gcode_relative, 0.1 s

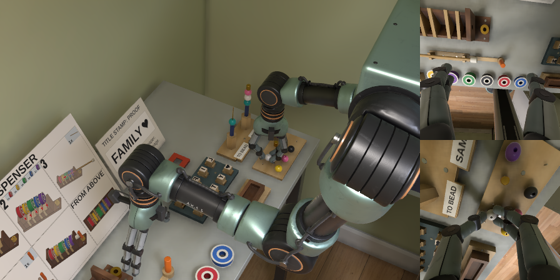R 403 -308 828, 0 0 -100, -92 -40 0, 9, tips 0 -13 145, 12 13 146, -12 12 146. L 487 175 971, 0 0 -100, 0 -100 0, 126, tips 0 75 145, 12 -74 147, -12 -74 147. Base. Camera 15 868 2127, 30 -63 -71, -89 -45 2

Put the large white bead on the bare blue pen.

T1 G91 G1 X1.0 Y-0.3 Z9.0 A0.0 B0.0 C0.0 S0.0
